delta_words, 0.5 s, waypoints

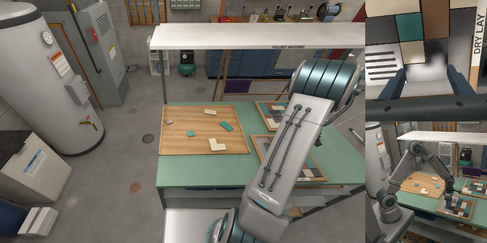R 475 677 394, 0 100 0, 3 0 -100, 69. Base. Camera 717, 0 72 69, 100 0 0

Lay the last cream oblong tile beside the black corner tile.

R left 97 up 27 away 119 cw 5 close 21 B500500500
